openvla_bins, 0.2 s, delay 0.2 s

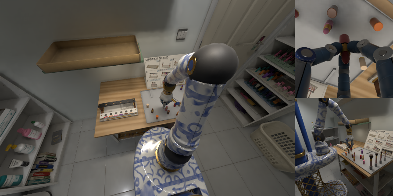R 132 47 754, 1 58 81, -98 17 -11, 10, tips 0 -11 146, 13 7 146, -11 7 146. Base. Head -11 54. Camera 771, 0 -59 -80

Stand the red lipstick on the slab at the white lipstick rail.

90 131 126 128 128 128 0 128 128 128 128 128 128 128 128 128 128 128 128 128 128
